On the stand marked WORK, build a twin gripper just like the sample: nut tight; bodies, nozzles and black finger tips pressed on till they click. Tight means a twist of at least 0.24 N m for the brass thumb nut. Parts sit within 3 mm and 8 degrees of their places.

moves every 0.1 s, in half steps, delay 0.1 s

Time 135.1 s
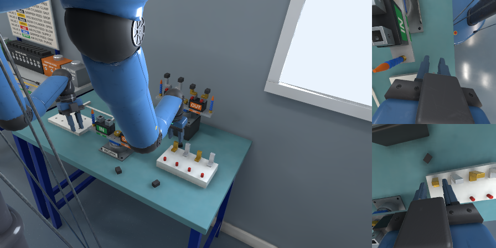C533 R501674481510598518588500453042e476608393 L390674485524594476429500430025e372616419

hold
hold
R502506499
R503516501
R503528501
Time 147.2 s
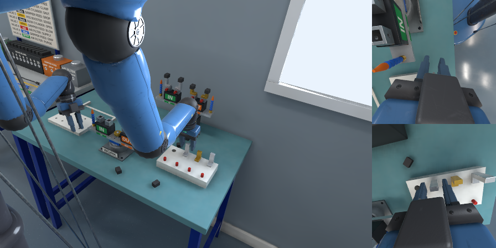C533 R515678474510598518588500453035e480609390 L390674485524594476429500430025e372616419

hold
hold
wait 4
R500486500
R500470500500498500500
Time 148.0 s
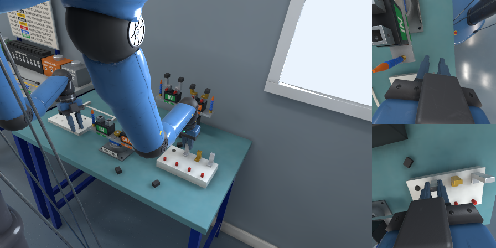C533 R515678474510598518588500453019e480609390 L390674485524594476429500430025e372616419

R500458500500494500500
R497454499500492500500
R485460503502486499500
R468468510503482498500
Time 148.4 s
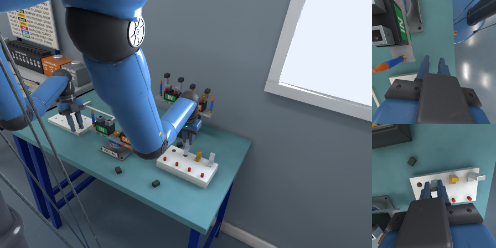C533 R515670474509598518590500456019e480609389 L390674485524594476429500430025e372616419

R443470519504474495500
R422468524506468494500
R414468526508466494500
R420472525507470496500
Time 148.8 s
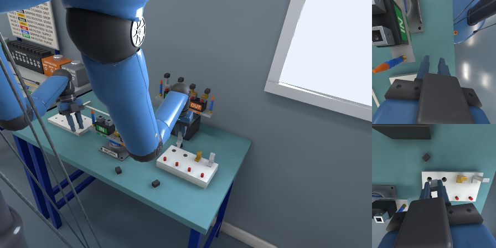C533 R503663478509597523597498474019e476611387 L390674485524594476429500430025e372616419

R437480518505478497500
R456488513504484499500
R463488513504484499500
R456486513503482498500
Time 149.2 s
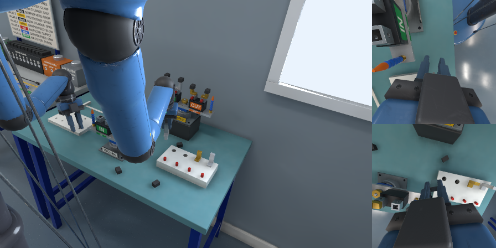C533 R488658482506595529600496492019e472611387 L390674485524594476429500430025e372616419

R433480519505476497500
R410474524506468498500
R395470527504462499500
R388468527503456501500
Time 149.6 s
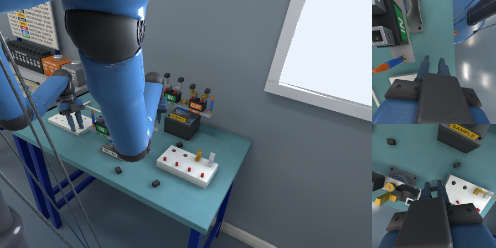C533 R474654486502594533599494511019e468611388 L391674485524594476429500430025e372616419

R384468525498454501500
R388470523496454501500
R403474517496458501500
R421478512496466501500
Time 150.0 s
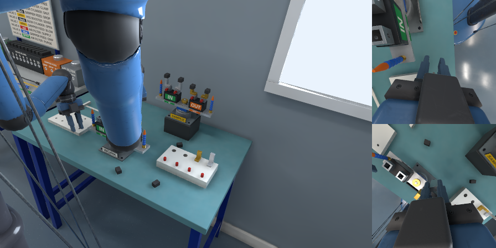C533 R449647492491594532590494544019e462607395 L390674485524594476429500430025e372616419

R442484507496476501500
R462488504496482501500
R463490503496482501500
R454488507494478499500
